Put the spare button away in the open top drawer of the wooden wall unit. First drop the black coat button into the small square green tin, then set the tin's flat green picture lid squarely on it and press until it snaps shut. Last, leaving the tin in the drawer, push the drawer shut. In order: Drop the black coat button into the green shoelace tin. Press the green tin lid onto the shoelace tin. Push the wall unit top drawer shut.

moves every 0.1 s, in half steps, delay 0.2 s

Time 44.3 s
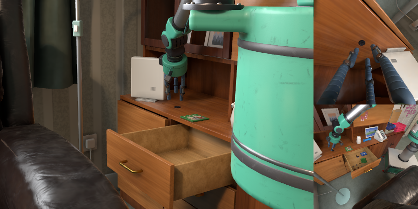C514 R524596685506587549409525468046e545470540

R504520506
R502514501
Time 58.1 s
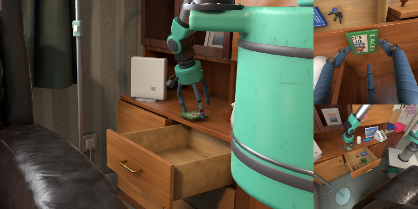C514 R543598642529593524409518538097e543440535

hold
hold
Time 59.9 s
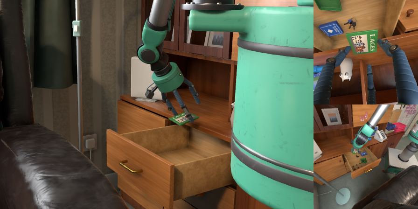C514 R532596616550580533419529551097e526434523

R511534397497514501500
R509546407495514507500
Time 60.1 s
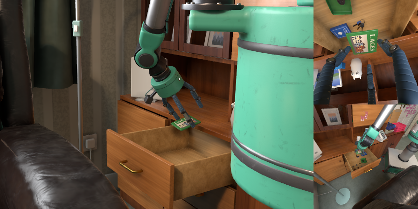C514 R534599602554579531423530557097e522432518

R506562425492512516500
R503574443487510523500
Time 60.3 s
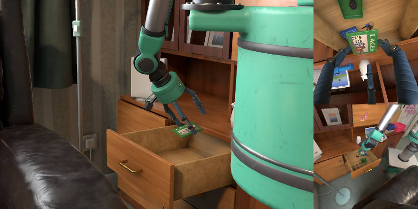C514 R534603593554580527426529560097e522432516

R501576466485506528500
R498570482486502529500
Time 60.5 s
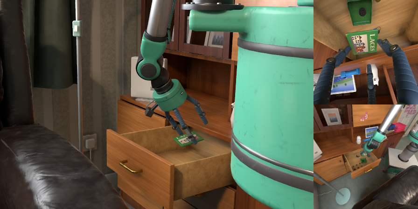C514 R535608587550583524426527561097e522433516

R498552495490500524500
R498536499493500517500
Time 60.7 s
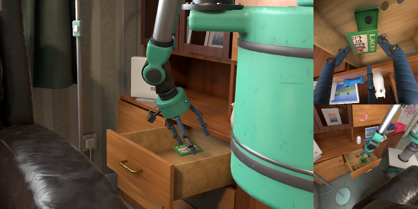C514 R535616584543588519425524562097e524436518

R499518502496500511500
hold
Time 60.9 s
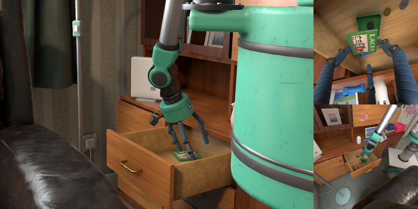C514 R534622584535592515423519561097e529438521

hold
R499498502
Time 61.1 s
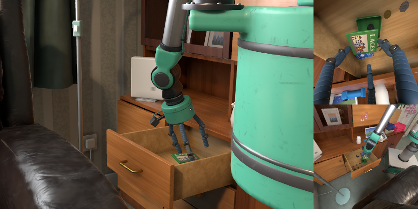C514 R534623584533593514423518561097e530439522

hold
hold
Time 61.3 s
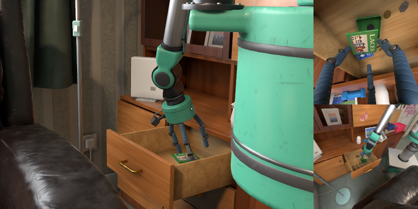C514 R534623584533593514423518561097e530438522

R491510507
R481522514
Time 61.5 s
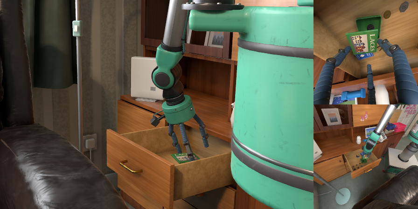C514 R534623584533593514423518561097e530439522

R472538521
R472544521502498501500
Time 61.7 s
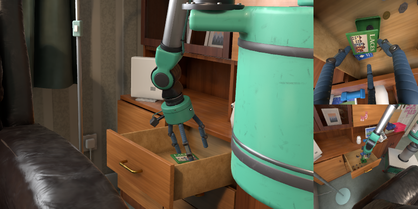C514 R533624585533593514423518561097e529439522

R478542517502498501500
R491534507
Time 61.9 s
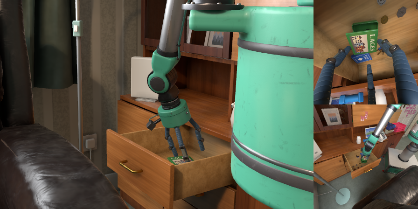C514 R530628587533593514423518561097e528444523

R497522501
R500516500
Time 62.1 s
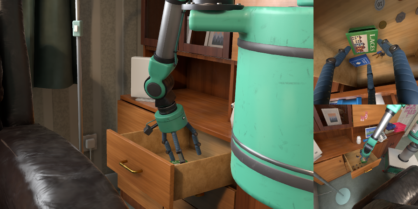C514 R528633589533593515423518561097e526449524

R499510502
R500514500
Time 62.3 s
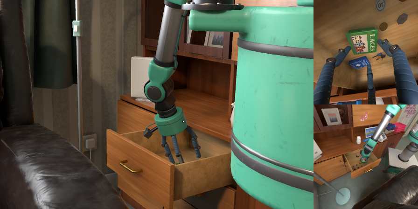C514 R528635589533593515422518560097e526453524

R501520498
R501524498
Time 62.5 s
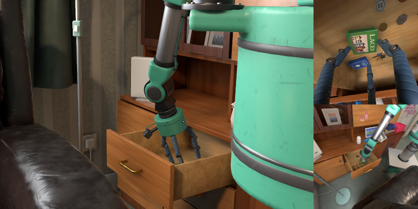C514 R528635589533593515422518560097e526453524

R501524498
hold
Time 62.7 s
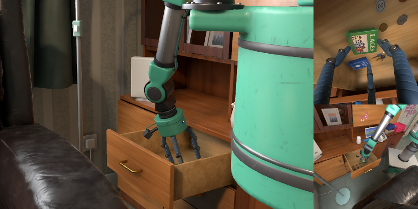C514 R528636589533593515422518560097e526453524

hold
R500502500500500500500
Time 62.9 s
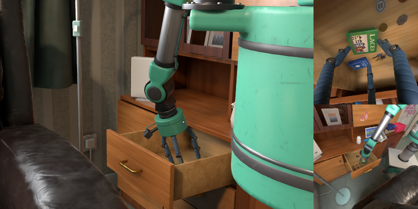C514 R528636589532594514422518560097e527453524

hold
R500502500
hold
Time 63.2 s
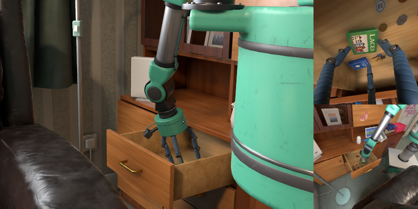C514 R528636589532594514422518560097e527453524

R500500500
hold
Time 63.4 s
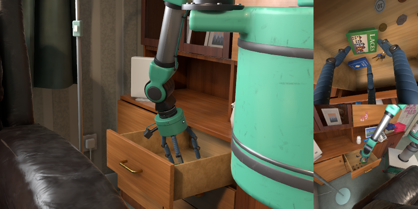C514 R528636589532594514422518560097e527453524

hold
hold
hold
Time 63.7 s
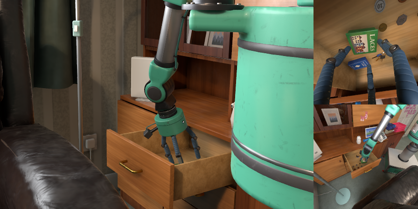C514 R528635589532594514422518560097e527453524

R500500500500500500512
hold
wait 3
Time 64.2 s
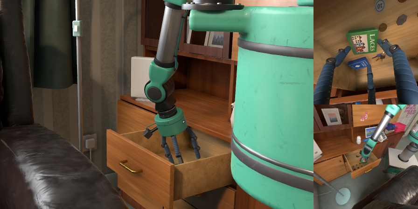C514 R528635589532594514422518560097e527453524

hold
R501502498
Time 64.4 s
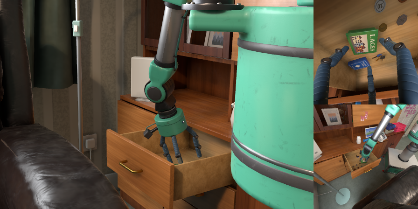C514 R528636589532594514422518560109e527453524

R501508498501500498500
R501506496
R501496498
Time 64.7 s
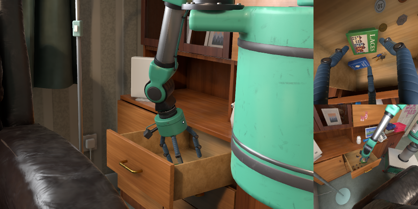C514 R528636589532594514422518560109e527453524

R500482500
R500474500
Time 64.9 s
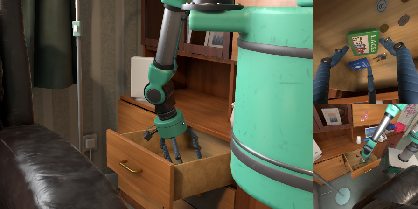C514 R528637589533593515422518560109e526454524

R501460498
R500438500
